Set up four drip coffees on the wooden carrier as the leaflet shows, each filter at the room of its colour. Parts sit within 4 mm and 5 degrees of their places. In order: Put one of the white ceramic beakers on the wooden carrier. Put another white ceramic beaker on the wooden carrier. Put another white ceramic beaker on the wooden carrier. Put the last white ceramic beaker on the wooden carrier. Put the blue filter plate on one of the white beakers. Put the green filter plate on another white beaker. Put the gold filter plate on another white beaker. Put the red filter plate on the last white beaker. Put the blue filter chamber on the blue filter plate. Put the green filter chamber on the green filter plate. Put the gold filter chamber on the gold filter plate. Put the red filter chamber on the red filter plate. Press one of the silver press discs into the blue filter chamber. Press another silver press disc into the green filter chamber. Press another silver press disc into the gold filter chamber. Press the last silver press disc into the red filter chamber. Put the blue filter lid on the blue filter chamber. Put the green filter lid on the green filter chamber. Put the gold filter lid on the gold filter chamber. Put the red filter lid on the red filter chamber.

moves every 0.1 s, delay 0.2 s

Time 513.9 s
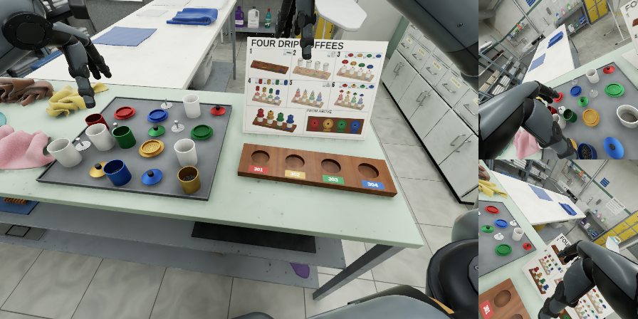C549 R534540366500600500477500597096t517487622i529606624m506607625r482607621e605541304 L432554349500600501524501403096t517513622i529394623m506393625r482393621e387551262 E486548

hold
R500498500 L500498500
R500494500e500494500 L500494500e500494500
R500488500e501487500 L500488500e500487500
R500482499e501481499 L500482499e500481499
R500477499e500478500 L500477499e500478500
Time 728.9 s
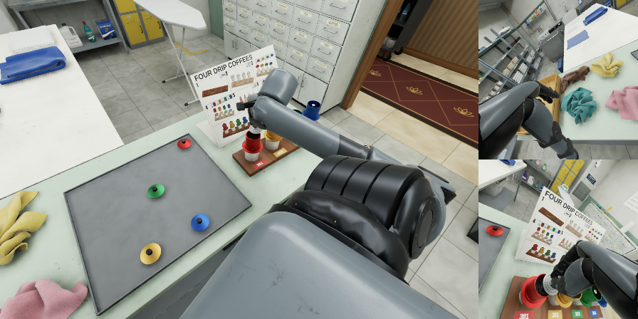C551 R517616383499600504479496598000t517538623i524549623m506560624r487542556e592590302 L359573195500600500589500455096t517513622i529394623m506393625r482393621e430578132 E448550

hold
hold
hold
R497505500
R495509500
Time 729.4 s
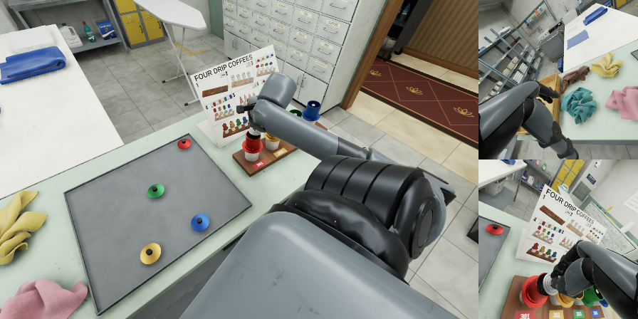C551 R517617383499600504479496598000t517538623i524549623m506560624r487542556e592591301 L359573195500600500589500455096t517513622i529394623m506393625r482393621e430578131 E448550

R497508500t501508498m500493497r500501500
R499507500
R500508500
R500511500
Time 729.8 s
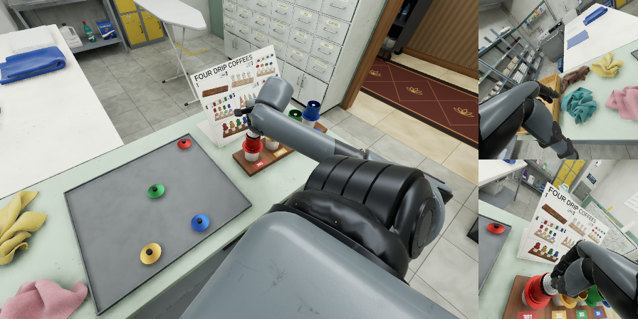C551 R516620383500600504479496598000t517538623i524548623m506560624r487542556e591591301 L359573195500600500589500455096t517513622i529394623m506393625r482393621e430578131 E448550

R500514500
R500514500
R500511500
R500508500
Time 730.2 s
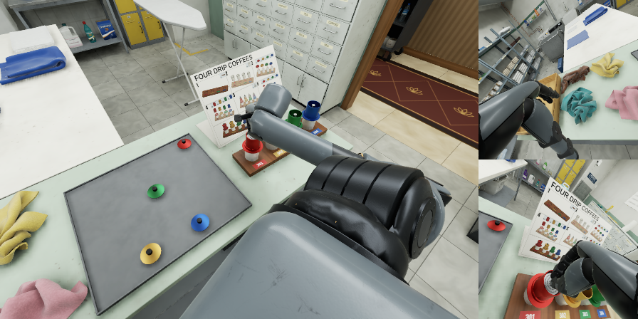C551 R516625383499600504479496598000t517538623i524548623m506559624r486543556e591593300 L359573195500600500589500455096t517513622i529394623m506393625r482393621e430578132 E448550

R500505500
hold
hold
hold
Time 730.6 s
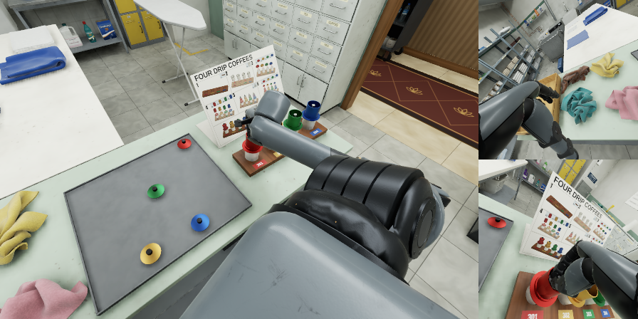C551 R516628383499600504479496598000t517537623i524548623m506559624r486543556e590594299 L359573195500600500589500455096t517513622i529394623m506393625r482393621e430579132 E448550

R500500500t500507498m500495498
R500499500t500502499i500499499m500498499
R500497500t500499500i500501500m500501500
R500496500t500499500i500502500m500501500
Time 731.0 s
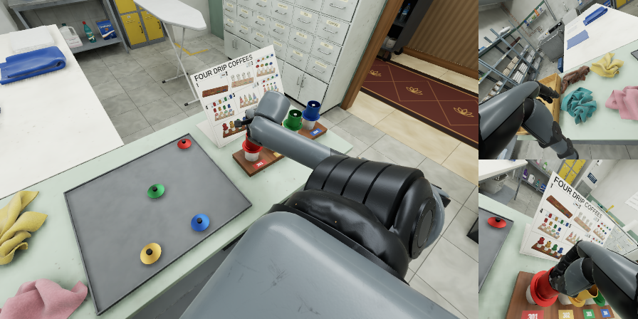C551 R516629383499600504479496598000t517537623i524548623m506559624r486543556e590594299 L359573195500600500589500455096t517513622i529394623m506393625r482393621e430578132 E448550

Rt500498500i500503500m500502500
Rt500498500i500503500m500502500
Rt500497500m500503500
Rm500501500
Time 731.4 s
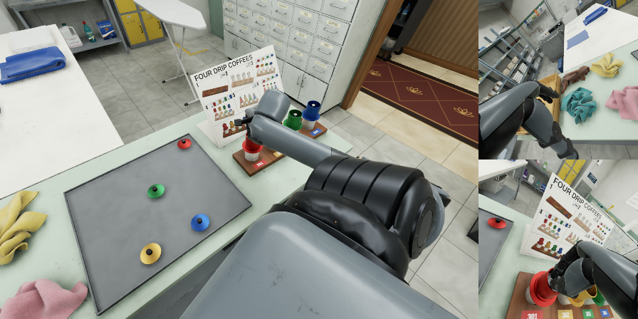C551 R516628383499600504479496598004t517535623i524550623m506561624r486543556e591593299 L359573195500600500589500455096t517513622i529394623m506393625r482393621e430578132 E448550

Ri500501500m500499500
R500499500
R500494500m500499500
R500487500t501498500i500503501m500501500
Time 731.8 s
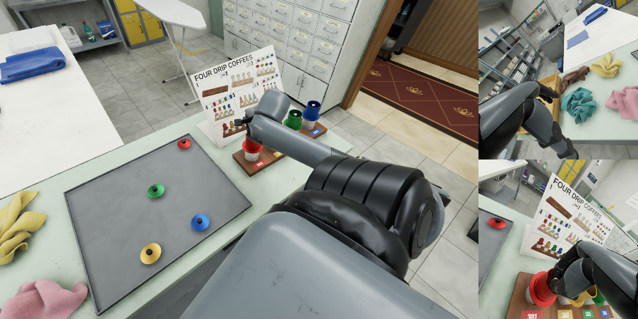C551 R516627383499600504479496598007t517533623i524552623m506562624r486543556e590593299 L359573195500600500589500455096t517513622i529394623m506393625r482393621e430578132 E448550

R498479498499499500500t500492500i501514501m500507500r500499505e503492506
R496474495499496500500t500493500i501515501r500497506e504490507
R490476490500491500500r500498507e504491505
R485482484500487500500r500499505
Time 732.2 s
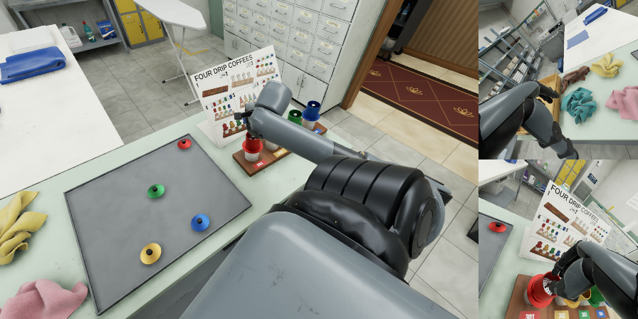C551 R515621383499600503478497597018t517529623i525560624m506565624r487542559e591592301 L359573195500600500589500455096t517513622i529394623m506393625r482393621e430579131 E448550

R483489482500484500500r500500504
R484494483500482500500
R485498485500482500500
R485500485500482500500i500501500r500500501
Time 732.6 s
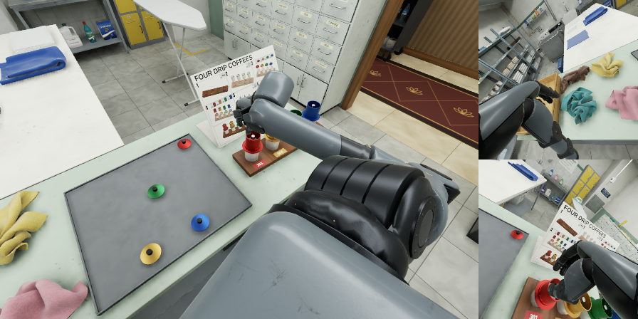C551 R509614376499600503458497591026t517526623i525568624m506569624r487540565e593589302 L359573195500600500589500455096t517513622i529394623m506393625r482393621e430579132 E448550

R486501486500482500500
R486501486500481501500
R487502487500481501500
R488502487500482500500
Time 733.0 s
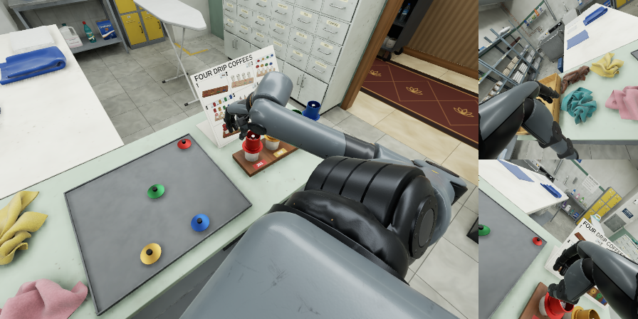C551 R502614369498600503435497576027t517525623i525568624m506569624r487540567e594587302 L359573195500600500589500455096t517513622i529394623m506393625r482393621e430579131 E448550

R488503487500482500500
R487504487500482500500
R488505486499482500500
R488504486499482500500
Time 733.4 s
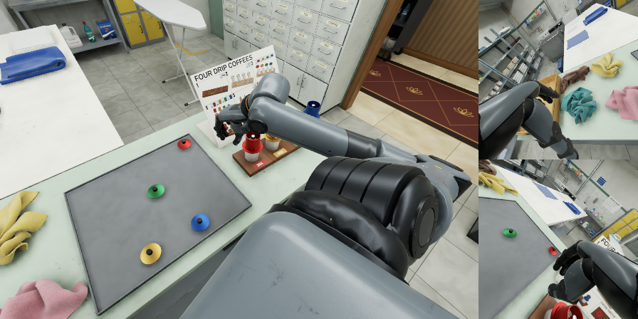C551 R497615363497600503416496555027t517525623i526569624m506569624r487540567e595584304 L359573195500600500589500455096t517513622i529394623m506393625r482393621e430579132 E448550

R489505486500482500500
R489506485500482501500e499493508
R489507484500482501500
R489508483500482500500
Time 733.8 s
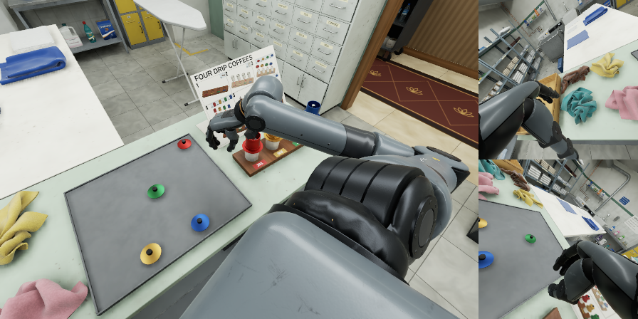C551 R492618357497600501405497530027t517525623i526569624m506569624r487540567e594582307 L359573195500600500589500455096t517513622i529394623m506393625r482393621e430579132 E448550

R489508482500482500500
R489509481500482500500
R490511480499482500500
R490513478499481500500
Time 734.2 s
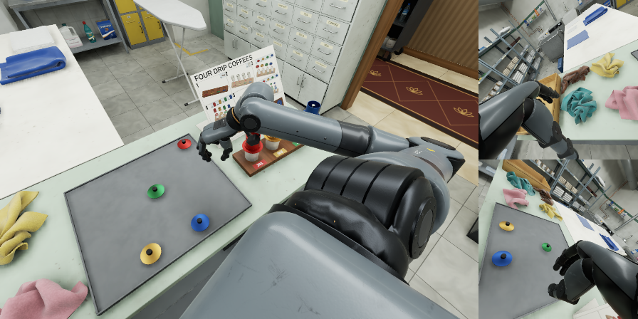C551 R487621349496600501400496502027t517525623i526569624m506569624r487540567e593579311 L359573195500600500589500455096t517513622i529394623m506393625r482393621e430579132 E448550

R490515476500481500500
R490516474500482500500
R489518472500482500500
R488521469500482501500
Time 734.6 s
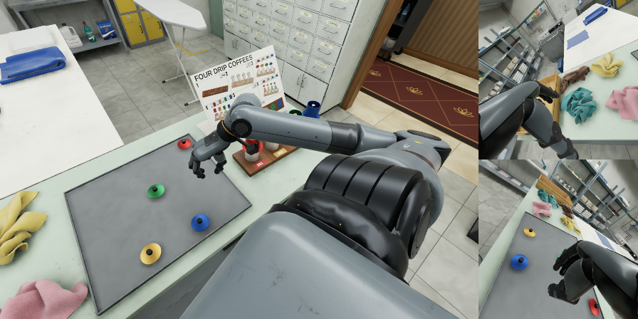C551 R483627339497600499403497474027t517525623i526569624m506569624r487540567e590579316 L359573195500600500589500455096t517513622i529394623m506393625r482393621e430579131 E448550

R487525465500482501500
R487528463499483500500
R489526467499487500500
R491523475500492500500
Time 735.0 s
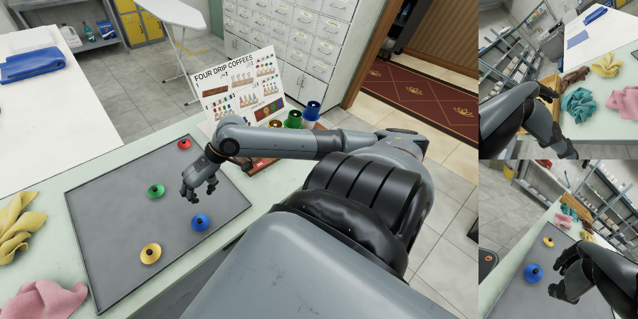C551 R477638325497600499414497449027t517525623i526569624m506569624r487540567e585581320 L359573195500600500589500455096t517513622i529394623m506393625r482393621e430579132 E448550

R495517487500496500500
R499511496
R500506499
hold
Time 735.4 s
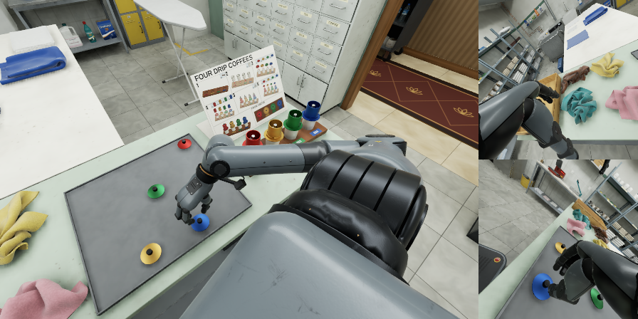C551 R475647316498600498420497440027t517525623i526569624m506569624r487540567e580586322 L359573195500600500589500455096t517513622i529394623m506393625r482393621e430579132 E448550

hold
hold
R501506501
R501513501
R501515500
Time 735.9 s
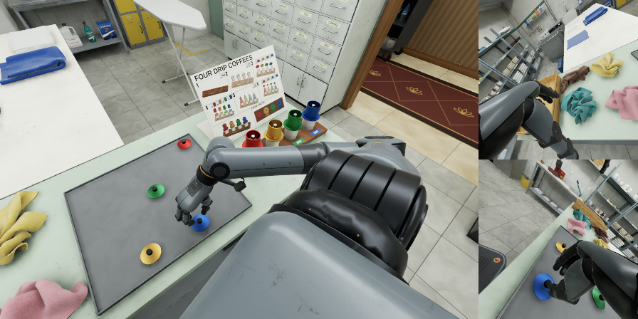C551 R474648316497600498420497440027t517525623i526569624m506569624r487540567e580587321 L359573195500600500589500455096t517513622i529394623m506393625r482393621e430579132 E448550

R500514500t500502500i500499500m500498500
R500511500t500503500i500497500m500496500
R500508500
R500506500t500500501i500501500m500501500
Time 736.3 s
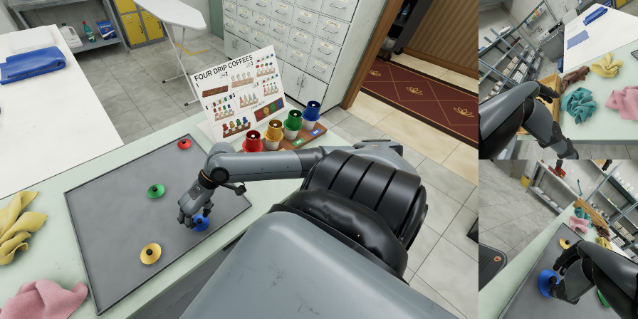C551 R475654316498600498420497440026t517526623i525569624m506568624r487540567e579589320 L359573195500600500589500455096t517513622i529394623m506393625r482393621e430579131 E448550

R500504500t500504499i500499500m500499499r500500499
Rt500501500m500499500r500499500
Rt500502499i500500501m500499500r500500499
Rt500505499i500499500m500498500r500500498
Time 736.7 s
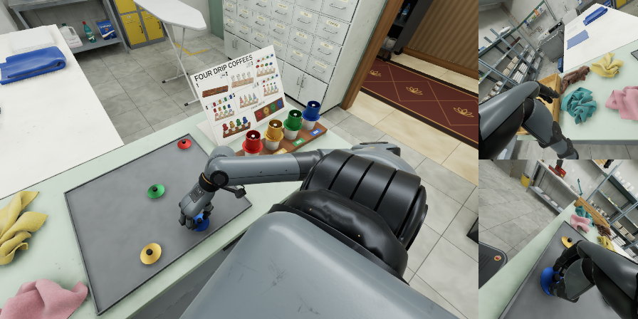C551 R475656316498600498420497440023t517528624i525567624m506566624r487540567e579590320 L359573195500600500589500455096t517513622i529394623m506393625r482393621e430579132 E448550

Rt501510498i500497499m500496499r500500497
Rt501510498i500495499m500495499r500500497
Rt501507498m500496499r500500497
Rt500505499i500496499m500497499r500500497
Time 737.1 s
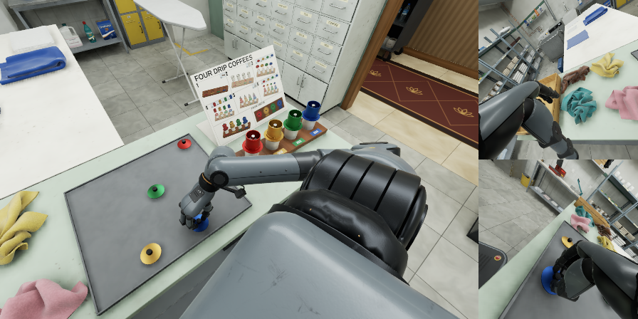C551 R475657316498600498420497440012t517535622i525564624m506562624r487540564e579590320 L359573195500600500589500455096t517513622i529394623m506393625r482393621e430579132 E448550

Rm500497499r500500497
Rt500505499i500496499m500497499r500500497
Rt501506498m500497499
Rr500501498
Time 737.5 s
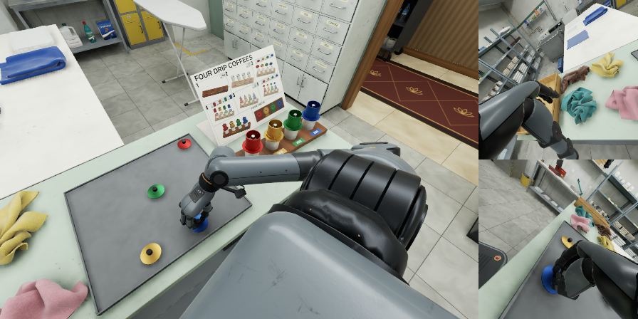C551 R475657316497600498420497440008t517537622i525563624m506561623r487540560e579590320 L359573195500600500589500455096t517513622i529394623m506393625r482393621e430579132 E448550

Ri500496499m500496499r500501498
hold
R500498500r500501499
R500494500m500497499
R503489502500501500500
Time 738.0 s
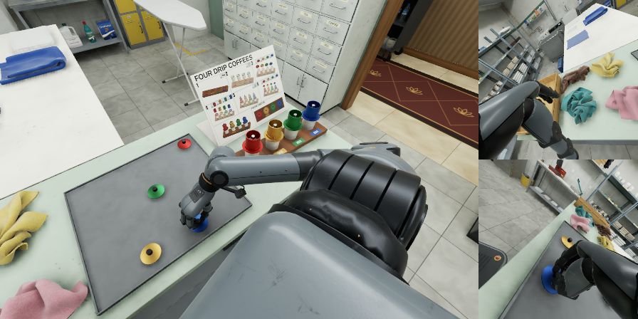C551 R475656316497600498420497440008t518537622i525563624m506560623r487541557e579590320 L359573195500600500589500455096t517513622i529394623m506393625r482393621e430579132 E448550

R508485507500502500500
R514481515500504500500
R521479522500507500500
R528478528500510500500e525477488
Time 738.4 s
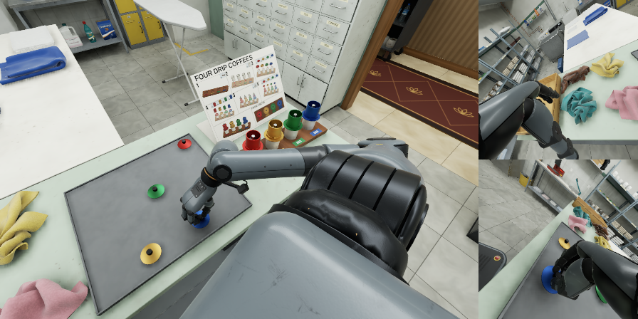C551 R477651318497600498419496442008t518537622i525563624m506560624r487542557e581587320 L359573195500600500589500455096t517513622i529394623m506393625r482393621e430579132 E448550

R532476533500513500500e527479482
R535476536500515500500
R535477536500516500500
R534478535500518499500
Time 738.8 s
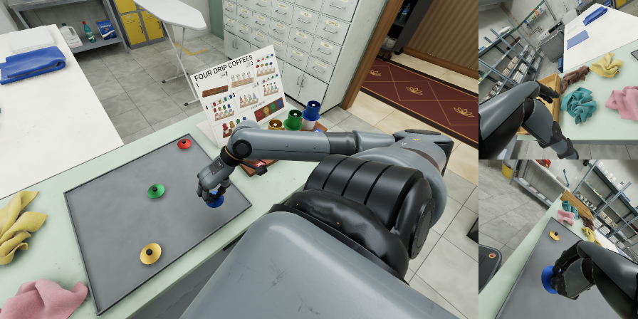C551 R489640331496600499410496456008t518537622i525563624m506560624r487542557e591577315 L359573195500600500589500455096t517513622i529394623m506393625r482393621e430578131 E448550

R533479535500518499500
R532481534500518499500
R531483532499519499500
R530484531500519500500
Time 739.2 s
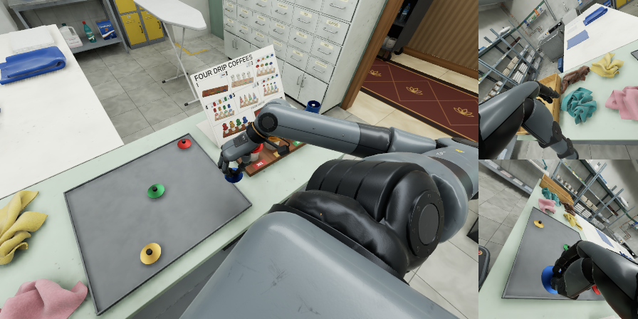C551 R503631347496600500402496481008t518537622i525563624m506560624r487542557e600573304 L359573195500600500589500455096t517513622i529394623m506393625r482393621e430578132 E448550

R529485530500518500500e507496485
R529486529500518499500e505496489
R528487528500518499500e501508488
R527488528500518500500e498515489
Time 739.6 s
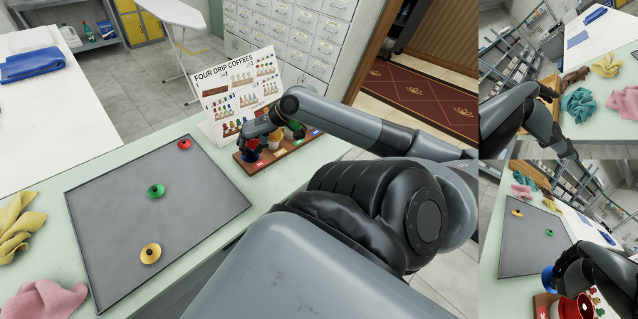C551 R516624360496600500400496509008t518537622i525563624m506560624r487542557e603573296 L359573195500600500589500455096t517513622i529394623m506393625r482393621e430579132 E448550

R526488528500518500500
R527489528500518500500
R527490528500518499500
R527490528500518499500
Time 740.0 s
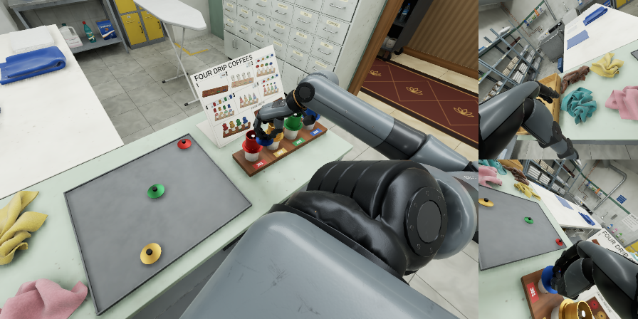C551 R528618373496600501407496536008t518537622i525563624m506560624r487542557e603576292 L359573195500600500589500455096t517513622i529394623m506393625r482393621e430579132 E448550

R527490528500518500500
R527491529501518500500
R527492529501518500500
R528492529500518500500
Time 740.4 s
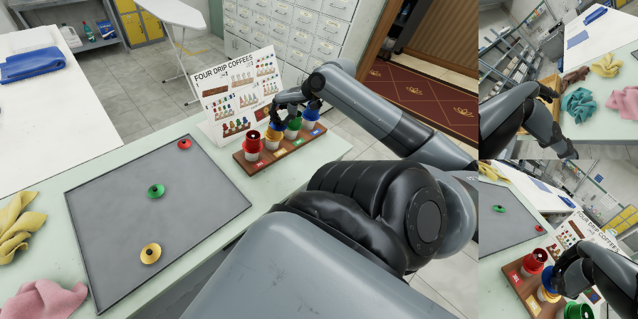C551 R540614385497600501420496560008t518537622i525563624m506560624r487542557e603576292 L359573195500600500589500455096t517513622i529394623m506393625r482393621e430579132 E448550

R529493530500518499500
R531494532500518499500e499493511
R532494533500518500500
R533495535500518500500
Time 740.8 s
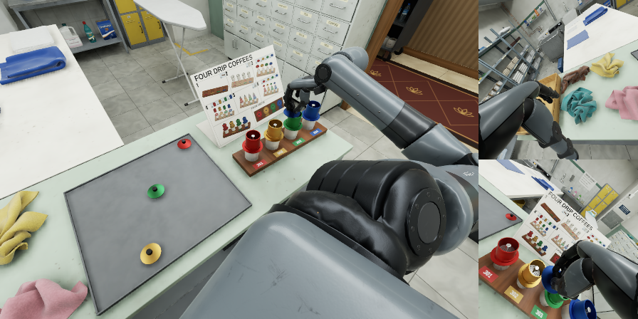C551 R553610399498600502439497579008t518537622i525563624m506560624r487542557e603575296 L359573195500600500589500455096t517513622i529394623m506393625r482393621e430579132 E448550

R535496537501518499500
R536499538501517499500
R537502539500516500500
R532508535500513500500e489493523
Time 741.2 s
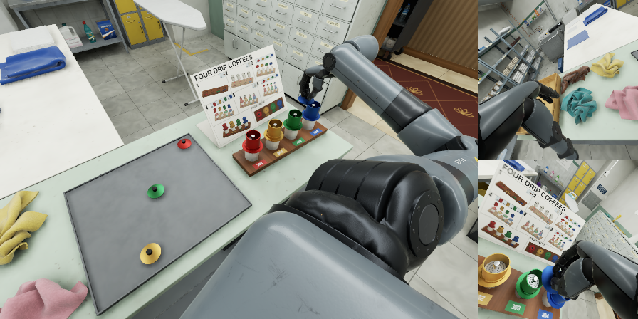C551 R568608415498600503463497593008t518537622i525563624m506560624r487542557e600572303 L359573195500600500589500455096t517513622i529394623m506393625r482393621e430579132 E448550

R523516525501508499500
R514520514501504499500
R505519505
R500515501
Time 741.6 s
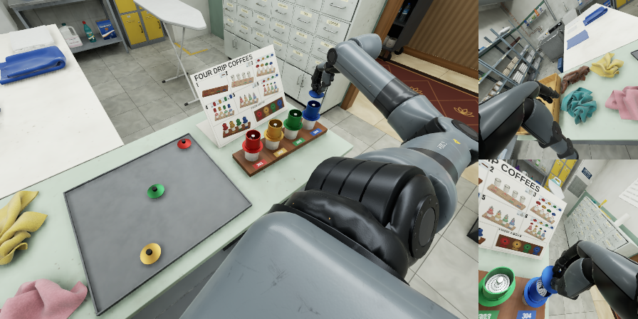C551 R581613427499600503479497598008t518537622i525563624m506560624r487542557e596570313 L359573195500600500589500455096t517513622i529394623m506393625r482393621e430578131 E448550

R499509500
R500505499
R500503499
hold
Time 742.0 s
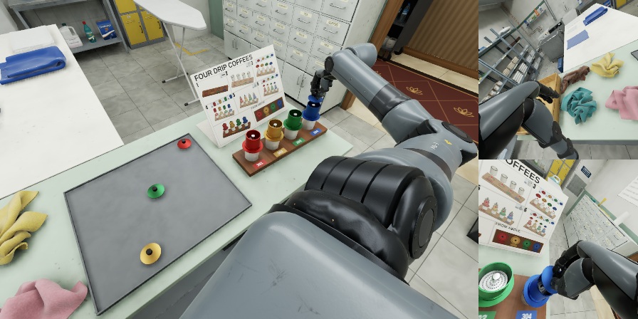C551 R581618429499600503480497598008t518537622i525563624m506560624r487542557e594572314 L359573195500600500589500455096t517513622i529394623m506393625r482393621e430578132 E448550

hold
hold
R500504499
R501508498t499506498r500501499
R501508498
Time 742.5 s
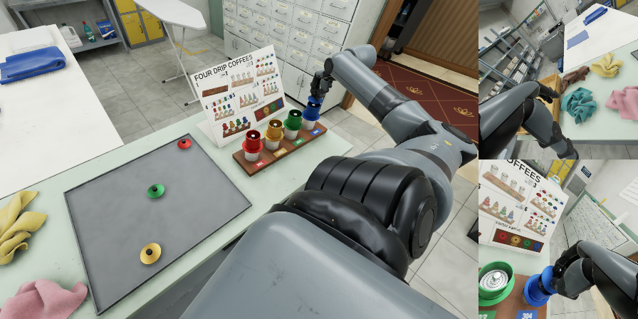C551 R581619428499600503479497598008t518537622i525563624m506560624r487542557e594573314 L359573195500600500589500455096t517513622i529394623m506393625r482393621e430578132 E448550

R500506499
R500505500t500502500i500497500m500499500
R500505500t501502500
R500504500
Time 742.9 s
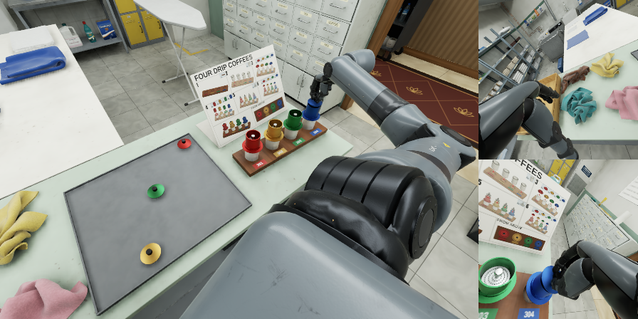C551 R581622428499600503479497598007t516537622i525563624m506560624r486543556e594574313 L359573195500600500589500455096t517513622i529394623m506393625r482393621e430578132 E448550

R500503500t501505499m500497499
hold
R500501500i500497499
hold
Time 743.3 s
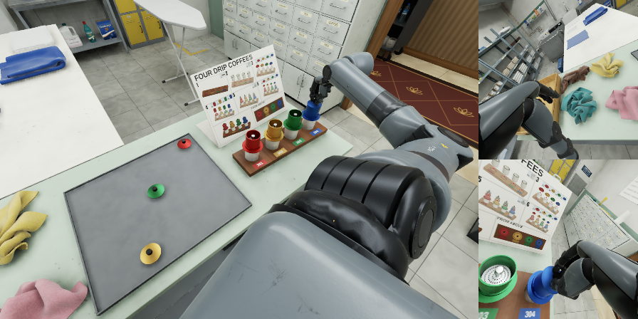C551 R582624428499600503479497598008t517536622i525562624m506560624r486543556e594575313 L359573195500600500589500455096t517513622i529394623m506393625r482393621e430578132 E448550

hold
R500500500t500503500i500498500m500499500
Rt500501500i500500501m500501500
Rt500499500i500501500
R500500500t500498500i500502500m500502500
Rt500497500i500502500m500502500
Rt500497500i500503500m500503500
Rt500496500m500503500r500500501
Rt500496500i500501499m500503500r500499505
